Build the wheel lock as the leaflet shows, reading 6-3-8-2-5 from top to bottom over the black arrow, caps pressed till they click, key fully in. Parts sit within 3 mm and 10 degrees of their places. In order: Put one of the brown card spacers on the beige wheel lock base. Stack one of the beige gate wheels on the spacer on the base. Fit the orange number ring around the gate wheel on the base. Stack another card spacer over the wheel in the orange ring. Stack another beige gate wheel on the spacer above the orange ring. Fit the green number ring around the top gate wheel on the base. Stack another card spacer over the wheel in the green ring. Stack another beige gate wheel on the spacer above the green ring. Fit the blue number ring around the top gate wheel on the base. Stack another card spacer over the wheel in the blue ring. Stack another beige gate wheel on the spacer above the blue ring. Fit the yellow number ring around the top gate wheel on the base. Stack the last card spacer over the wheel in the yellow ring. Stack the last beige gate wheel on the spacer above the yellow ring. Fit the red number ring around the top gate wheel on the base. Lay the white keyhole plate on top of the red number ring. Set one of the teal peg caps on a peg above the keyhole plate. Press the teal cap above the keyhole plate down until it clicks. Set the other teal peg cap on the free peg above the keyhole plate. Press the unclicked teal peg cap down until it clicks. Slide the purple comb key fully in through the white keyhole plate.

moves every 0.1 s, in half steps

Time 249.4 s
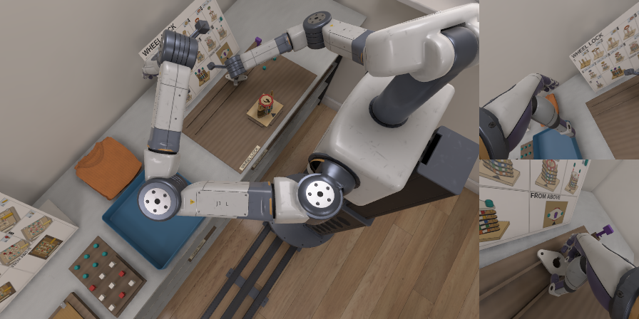C571 R486754441500600499509501600034t515513610i515580611m506544574r490540566l478539559e562682433 L442659368500600500581500441096t515512623i521394624m504394625r487393622l472396602e449647279

R500510500
R500508500
R500506500
R500506500
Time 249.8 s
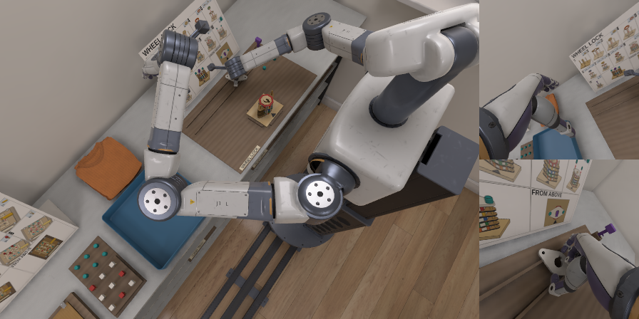C571 R486756441500600499509501600034t515513610i515580611m506544574r490540566l478539559e562682432 L442659368500600500581500441096t515512623i521394624m504394625r487393622l472396602e449647279

R500506500
R500506500
hold
R500500500
hold
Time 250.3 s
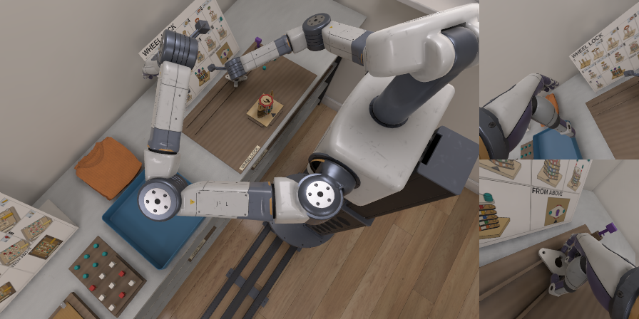C571 R486757441500600500509501600035t515513610i515580610m506544574r490540566l478539559e562683432 L442659368500600500581500441096t515512623i521394624m504394625r487393622l472396602e449647279

hold
Ri500500501
hold
Ri500501501
hold
Rt501508497i501493497
Rt500503500i500499500
Rt500504500i500497499m500500498r500500498l500500499
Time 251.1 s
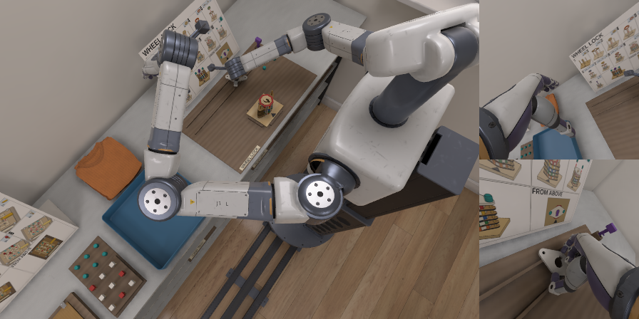C571 R486757441500600500509501600031t516515608i516578610m506544574r490540566l478539559e562683432 L442659368500600500581500441096t515512623i521394624m504394625r487393622l472396602e449647279

Ri500497500m500500497r500500497l501500497
Ri500496499m500500497r500500497
Rm500500497r500500497l501500497
Rt500503499m500500497l500501498
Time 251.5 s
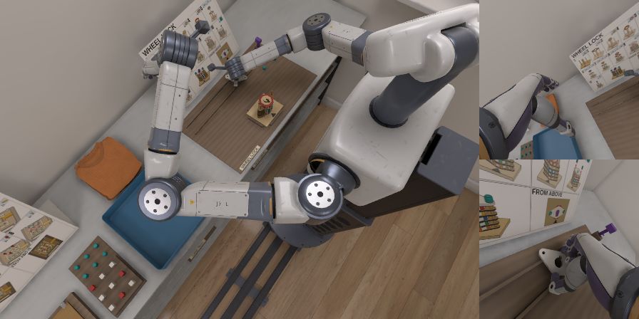C571 R486756441500600499509501600030t515516609i516578610m506544571r490540563l479539556e562683432 L442659368500600500581500441096t515512623i521394624m504394625r487393622l472396602e449647279

Rm500500497r500501498
Rl500501499
Rr500501499
R500498500
R500494500
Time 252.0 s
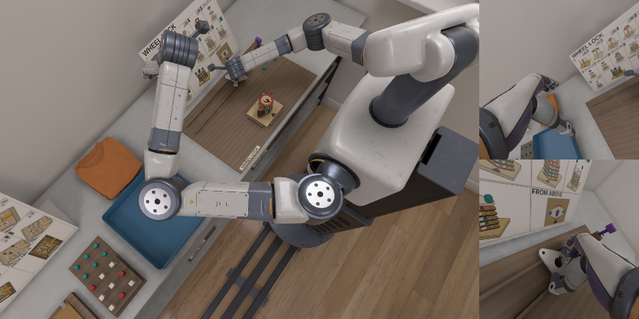C571 R486756441500600500509501600030t515516608i516577610m506544568r490541561l479540555e562683432 L442659368500600500581500441096t515512623i521394624m504394625r487393622l472396602e449647279

R501490498500496500500
R503490497500490500500i500498499r500501499
R505484494500478500500t500504500i500497499m500500499l500500499
R509478489500466500500i501496499m500501498r499501498l500500498
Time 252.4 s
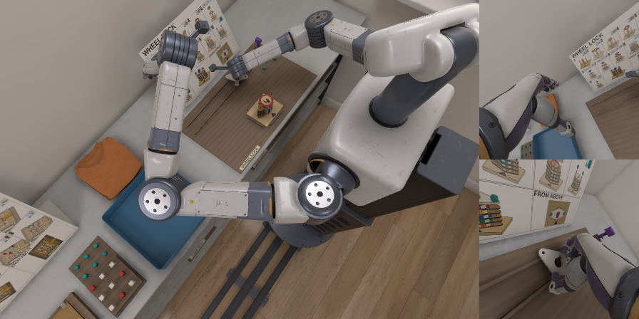C571 R486754440500600499500501600030t515516609i516577610m506544567r490542560l478540554e564682434 L442659368500600500581500441096t515512623i521394624m504394625r487393622l472396602e449647279

R513470482500450500500t501505499m500500497r499501498l500501498
R517466477500438500500t501506499i501495499m500500497r500501497l500501498
R520460474498426499500m500501498e566458545
R522456470498418499500m500501498e570450544
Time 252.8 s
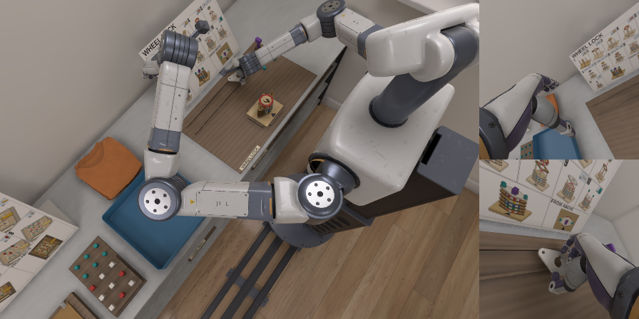C571 R490747436500600499460501592030t516516609i516578610m506545564r490543557l478541552e573677441 L442659368500600500581500441096t515512623i521394624m504394625r487393622l472396602e449647279

R524452467498408499500t500505499l500500499e580448542
R526454461499400502500e584446538
R529452460499390502500
R532454457498386499500
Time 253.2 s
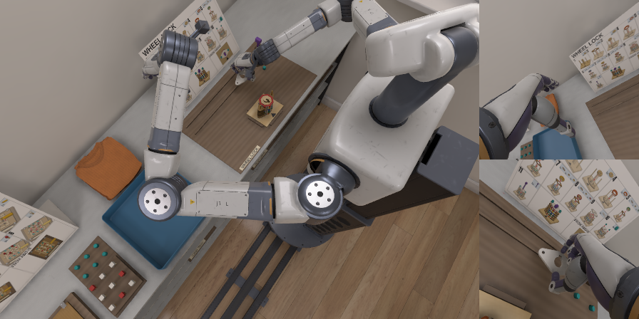C571 R495739429501600500412501548030t516516609i516578610m506545563r490543556l478541551e588666448 L442659368500600500581500441096t515512623i521394624m504394625r487393622l472396602e449647279

R529458460498392499500e555432520
R524468465497404501500e531432514
R520474470497414501500e511434509
R519478471498420499500e502448505
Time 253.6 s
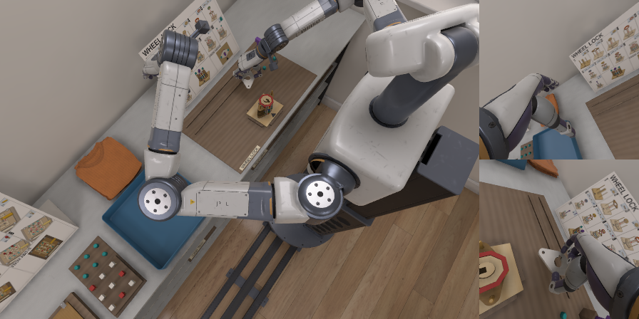C571 R500733422501600500401501487030t516516609i516578610m506545563r490543556l478541551e595654451 L442659368500600500581500441096t515512623i521394624m504394625r487393622l472396602e449647279

R518482475498424499500
R518486475498426499500
R519488473497424501500e505532498
R521490468498414499500e501564494
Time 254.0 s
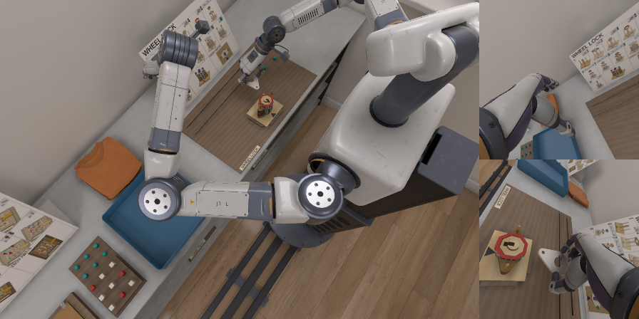C571 R503730417501600500418501443030t516516609i516578610m506545563r490543556l478541551e595652451 L442659368500600500581500441096t515512623i521394624m504394625r487393622l472396602e449646279

R526494466498404499500
R528496462500392500500
R530498458500384500500
R528498458500384500500e425514486
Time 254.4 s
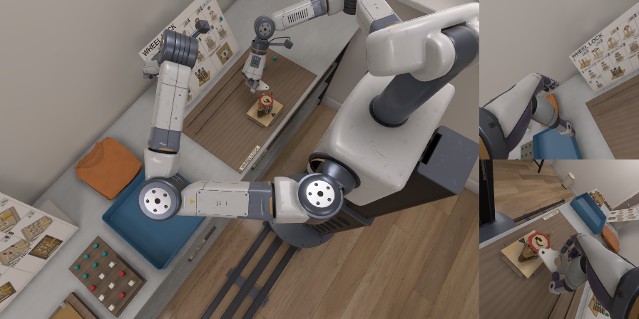C571 R509729410500600501474501403030t516516609i516578610m506545563r490543556l478541551e590661449 L442659368500600500581500441096t515512623i521394624m504394625r487393622l472396602e449647279

R528500458498388499500e420506484
R525500463500396500500e427502483
R526502466501402498500e428498481
R525500469501410498500
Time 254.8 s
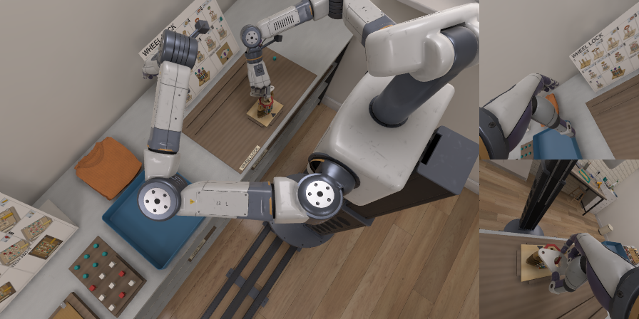C571 R514729403499600500539500408030t516516609i516578610m506545563r490543556l478541551e577662446 L442659368500600500581500441096t515512623i521394624m504394625r487393622l472396602e449647279

R521500472501420498500
R517500477503432499500
R513502480503444499500e456488485
R510506487503460499500e468488488
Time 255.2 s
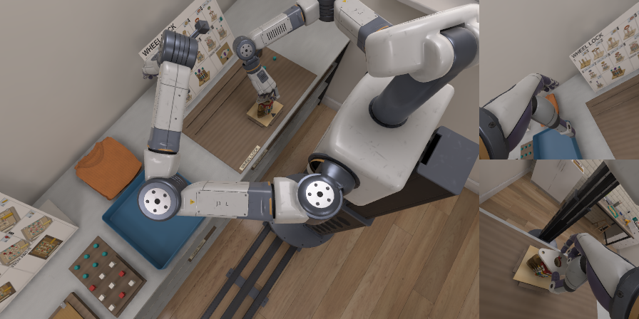C571 R517729398500600500574500433030t516516609i516578610m506545563r490543556l478541551e568661443 L442659368500600500581500441096t515512623i521394624m504394625r487393622l472396602e449647279

R507510490500472500500e477490492
R504510495500486500500e487498494
Re495502498
R500500500
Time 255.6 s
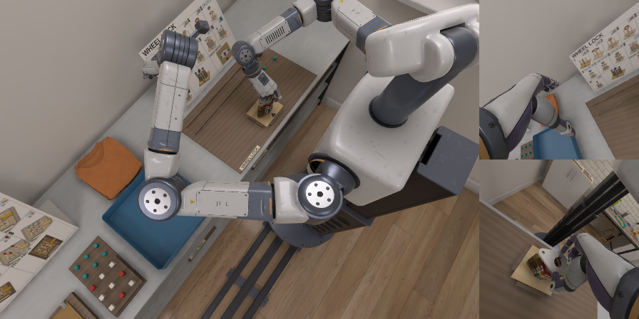C571 R517730397500600500580501440030t516516609i516578610m506545563r490543556l478541551e565660442 L442659368500600500581500441096t515512623i521394624m504394625r487393622l472396602e449647279

hold
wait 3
R500500500499500497500
R498502499498500495500
R499504497498500495500
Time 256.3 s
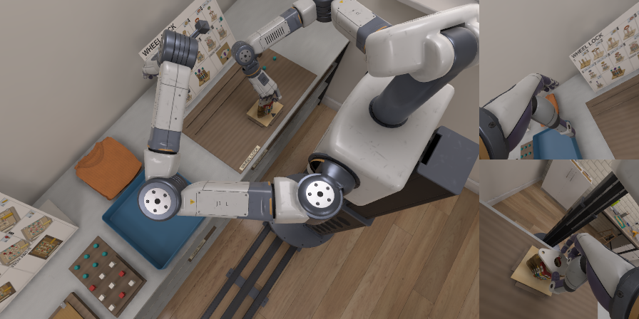C571 R517730397501600500580499440030t516516609i516578610m506545563r490543556l478541551e565660442 L442659368500600500581500441096t515512623i521394624m504394625r487393622l472396602e449647279

R499504497498500495500
R499504497
R498504499
R500504500
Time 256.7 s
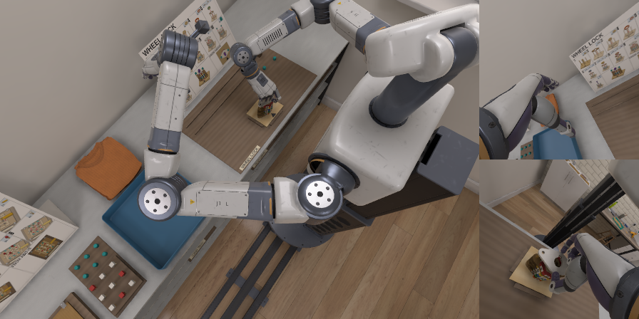C571 R517731397503600499580497440030t516516609i516578610m506545563r490543556l478541551e563661441 L442659368500600500581500441096t515512623i521394624m504394625r487393622l472396602e449647279

R500504500
R500504500
R500504500
R500504500
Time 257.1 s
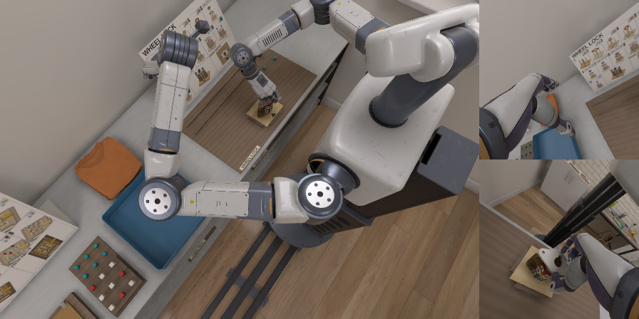C571 R517732397503600499580497440030t516516609i516578610m506545563r490543556l478541551e563662441 L442659368500600500581500441096t515512623i521394624m504394625r487393622l472396602e449647279

hold
R500504500
R500504500
R500500500
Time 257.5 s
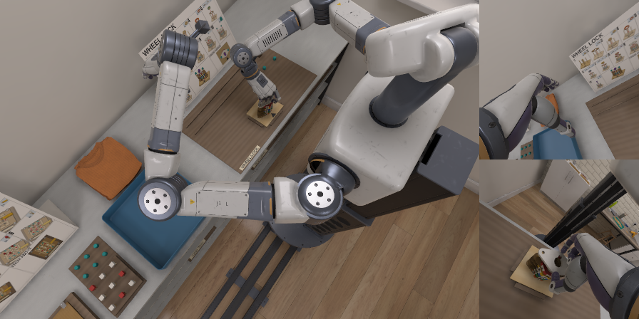C571 R517733397503600499580497440030t516516609i516578610m506545563r490543556l478541551e563662441 L442659368500600500581500441096t515512623i521394624m504394625r487393622l472396602e449647279

hold
hold
hold
hold
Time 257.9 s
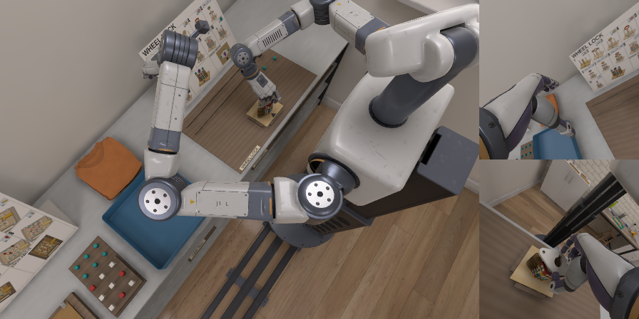C571 R517732397503600499580497440030t516516609i516578610m506545563r490543556l478541551e563662441 L442659368500600500581500441096t515512623i521394624m504394625r487393622l472396602e449647279

hold
hold
hold
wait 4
R502502501
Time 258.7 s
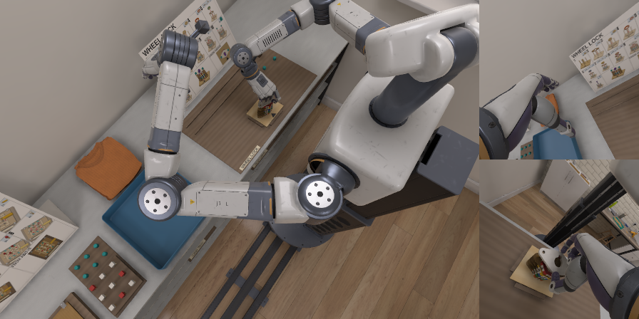C571 R517732397503600499580497440030t516516609i516578610m506545563r490543556l478541551e563662441 L442659368500600500581500441096t515512623i521394624m504394625r487393622l472396602e449647279

hold
hold
R501502498
hold
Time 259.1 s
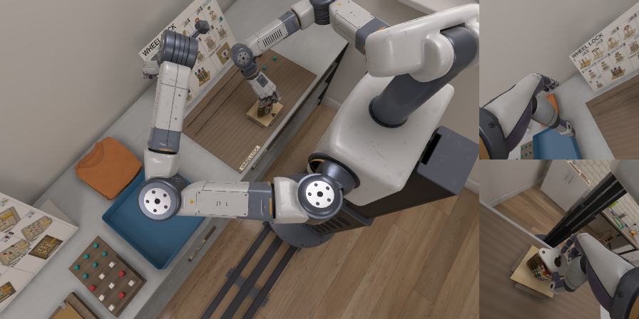C571 R517733397503600499580497440030t516516609i516578610m506545563r490543556l478541551e564662441 L442659368500600500581500441096t515512623i521394624m504394625r487393622l472396602e449647279

hold
R500500500
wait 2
R500498500
R500494500
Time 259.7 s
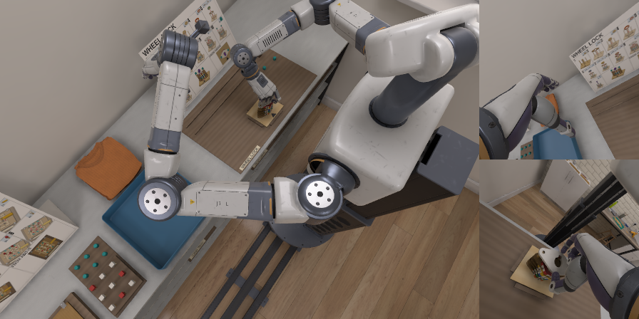C571 R517733397503600499580497440030t516516609i516578610m506545563r490543556l478541551e563662441 L442659368500600500581500441096t515512623i521394624m504394625r487393622l472396602e449647279

R501490498
R501488498
R500490500
R500492500
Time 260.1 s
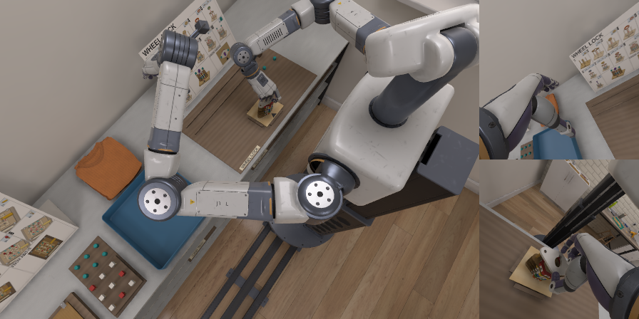C571 R517731397503600499580497440030t516516609i516578610m506545563r490543556l478541551e564661441 L442659368500600500581500441096t515512623i521394624m504394625r487393622l472396602e449647279

hold
Rt501506499i500495499r499500499
hold
hold
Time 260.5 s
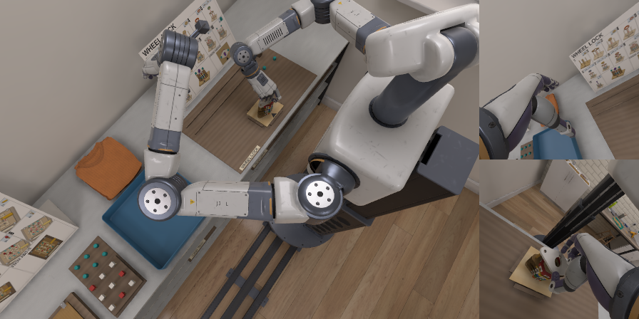C571 R518730397503600499580497440030t516517609i516578610m506545563r490543556l478541551e564661441 L442659368500600500581500441096t515512623i521394624m504394625r487393622l472396602e449647279

hold
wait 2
R500500500497500503500
R502498501494498504500
R501498503490498509500
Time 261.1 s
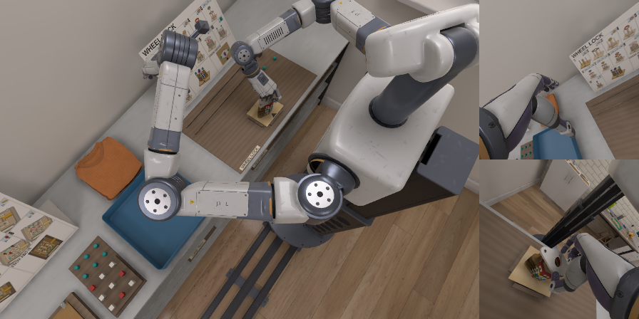C571 R518730397502600496580497440030t516517609i516578610m506545563r489543556l478541551e565661442 L442659368500600500581500441096t515512623i521394624m504394625r487393622l472396602e449647279

R503498503486498511500
R503500503483500514500
R504500502482500512500
R502500501484500511500
